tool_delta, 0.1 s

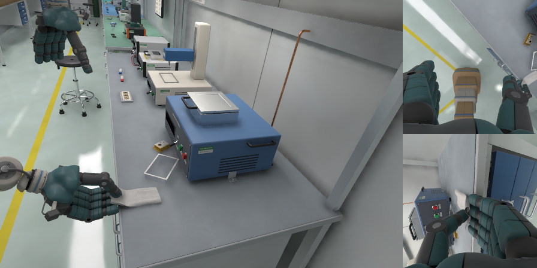R -208 566 521, 83 49 29, -46 87 -17, 0, tips 0 -16 181, 43 7 184, 14 7 184, -14 7 184, -43 7 184. L -457 286 890, 0 100 0, 90 0 -43, 156, tips 0 97 180, 43 -93 183, 14 -93 183, -14 -93 183, -43 -93 183. Camera 1388, 6 52 85, 99 -11 0

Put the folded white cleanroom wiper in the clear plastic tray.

R500502500499500500500t500506500i500497500m500497500r500497500l500497500 L500500500
